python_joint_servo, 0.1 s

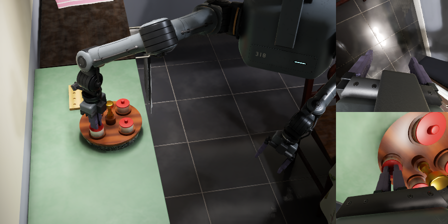R joints 108 12 119 97 55 14 80, 359 -595 964, 0 0 -100, -99 16 0, 12. L joints -52 5 -25 127 -1 -55 11, 162 32 789, 26 -38 -89, -15 -92 35, 94. Torso joints 469. Base. Camera 1464 87 2193, -69 -25 -68, -34 94 0
right.servo_j([1.889, 0.218, 2.080, 1.699, 0.962, 0.240, 1.388])
right.gripper.move(0.012)
left.servo_j([-0.902, 0.079, -0.439, 2.217, -0.009, -0.963, 0.188])
left.gripper.move(0.094)
torso.move(0.469)
base.move(0.000, 0.000, 0.000)

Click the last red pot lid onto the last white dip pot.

right.servo_j([1.877, 0.217, 2.091, 1.701, 0.955, 0.224, 1.387])
right.gripper.move(0.000)
left.servo_j([-0.906, 0.081, -0.436, 2.223, -0.013, -0.965, 0.190])
torso.move(0.468)
base.move(0.000, 0.000, 0.001)
